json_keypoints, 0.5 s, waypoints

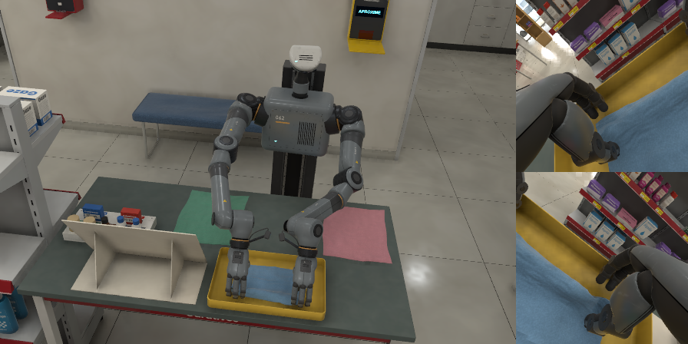R 789 -91 37, 0 0 -100, 100 6 0, 47, tips 17 15 123, 26 78 124, 6 79 125, -15 78 121. L 781 96 36, 0 -1 -100, -100 -6 0, 47, tips 17 -15 124, 26 -79 125, 6 -79 124, -15 -78 121. Base. Camera 1846 94 1200, -83 -12 -55, -17 98 4
{"right": {"points": [788.8, -90.7, 157.5, 755.6, -92.8, 37.5, 822.2, -88.9, 37.5], "thumb": [16.8, 15.2, 123.4], "index": [26.4, 78.3, 124.5], "middle": [5.6, 78.5, 124.5], "ring": [-15.4, 78.5, 120.8]}, "left": {"points": [780.5, 96.5, 155.9, 747.4, 93.6, 35.8, 814.5, 97.5, 36.0], "thumb": [16.5, -14.9, 123.6], "index": [26.4, -78.6, 124.6], "middle": [5.6, -78.6, 124.4], "ring": [-15.4, -78.1, 121.2]}, "base": [0.0, 0.0, 0.000]}

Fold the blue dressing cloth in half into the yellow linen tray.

{"right": {"points": [763.5, -98.8, 217.4, 730.2, -100.9, 97.4, 796.9, -97.1, 97.5], "thumb": [17.0, 14.6, 123.2], "index": [26.2, 77.9, 124.5], "middle": [5.6, 79.0, 124.6], "ring": [-15.8, 79.1, 121.3]}, "left": {"points": [755.3, 99.0, 216.0, 722.4, 96.1, 95.9, 789.3, 99.9, 96.1], "thumb": [16.6, -15.6, 123.6], "index": [26.1, -78.8, 124.3], "middle": [5.6, -78.1, 124.3], "ring": [-15.2, -77.6, 121.7]}, "base": [0.1, 0.0, 0.000]}
